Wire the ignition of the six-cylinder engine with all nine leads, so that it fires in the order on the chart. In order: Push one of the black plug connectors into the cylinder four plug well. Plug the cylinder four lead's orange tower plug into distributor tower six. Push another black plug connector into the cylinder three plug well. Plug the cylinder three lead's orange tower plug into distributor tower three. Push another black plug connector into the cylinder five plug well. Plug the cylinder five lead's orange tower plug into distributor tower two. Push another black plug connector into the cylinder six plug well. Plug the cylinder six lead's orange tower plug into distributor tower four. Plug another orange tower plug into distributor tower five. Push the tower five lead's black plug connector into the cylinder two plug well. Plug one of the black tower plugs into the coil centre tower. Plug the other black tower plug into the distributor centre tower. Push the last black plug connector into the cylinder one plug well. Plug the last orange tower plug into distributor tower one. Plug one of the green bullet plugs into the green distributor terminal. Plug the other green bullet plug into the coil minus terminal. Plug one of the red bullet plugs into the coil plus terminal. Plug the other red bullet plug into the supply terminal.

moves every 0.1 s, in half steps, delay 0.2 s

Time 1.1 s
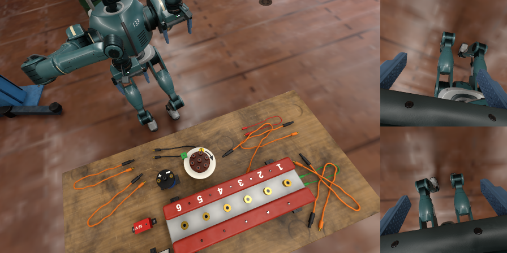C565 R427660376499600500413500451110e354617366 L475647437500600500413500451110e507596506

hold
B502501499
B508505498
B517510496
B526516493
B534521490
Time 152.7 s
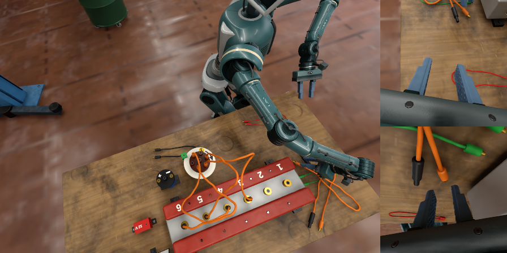C565 R616719302455583533442500419025e575659316 L626691374508568427400507495038e648620476

L498532501
L500518500
hold
hold
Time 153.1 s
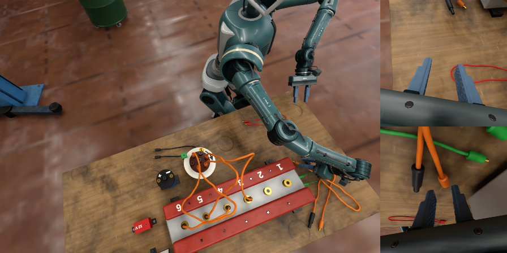C565 R616721302455583533442500419025e575661316 L625699373505567426400507500038e651629475

hold
R499504498497500497500
R498508499493498492500
R493514498490498486500
R494518500488498483500
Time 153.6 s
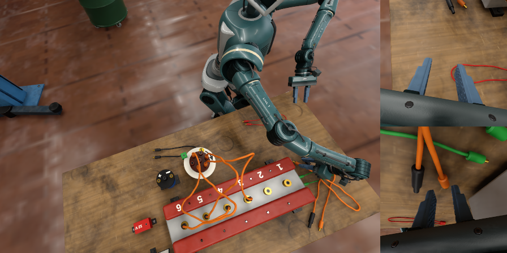C565 R616722302456584531442500419025e574661316 L625700373505567426400507500038e651630475

R496522499492498488500
R499522498
R502518499
R502512499
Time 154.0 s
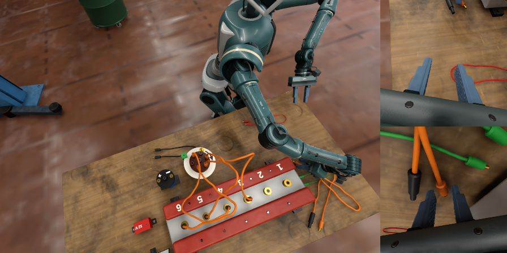C565 R615726302463590525443500418025e566660313 L625700373505567426400507500038e651629475

hold
hold
R500500500500500500475
hold
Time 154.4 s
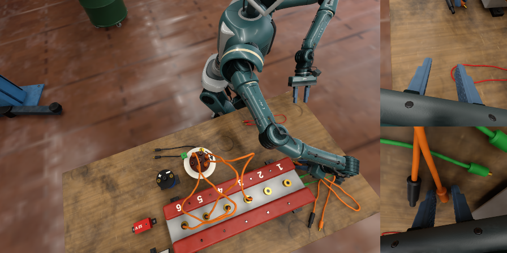C565 R615728302463590525443500418025e567662313 L625700373505567426400507500038e651629475

hold
hold
hold
hold
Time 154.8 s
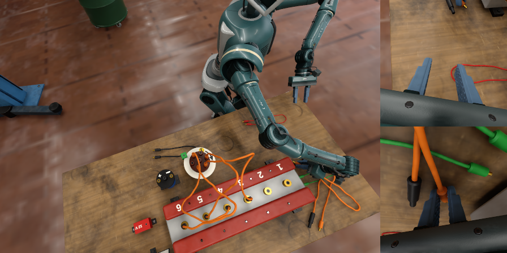C565 R615728302463590525443500418013e567662313 L625700373505567426400507500038e651629475

R498490501
R499478502
R499460502499500498500
R497444505499500496500
R495432510498496492500e465468488
R493426519498494486500e454462485
